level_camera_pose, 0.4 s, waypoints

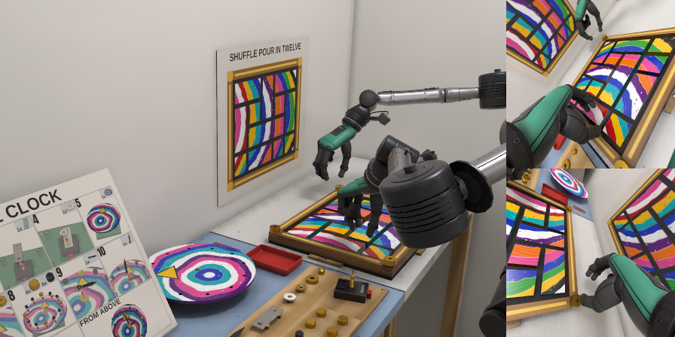R 226 495 1442, -2 100 0, -91 -2 -41, 36, tips 15 21 124, 24 72 125, 7 72 125, -10 41 66, -22 39 60. L 243 496 1098, 1 100 0, 45 0 -89, 35, tips 15 -22 124, 24 -72 125, 6 -72 126, -10 -40 66, -21 -39 60. Base. Camera 574, 0 32 95, 100 -1 0
R557624611498600500409498459036t500500500i500500500m500500500r500500500l500500500 L561624525501600500545500411035t500500500i500500500m500500500r500500500l500500500 B500500500

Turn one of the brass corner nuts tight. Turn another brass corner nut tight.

R563627614498600498433497425036r500500499 L545624531500600500589501454035
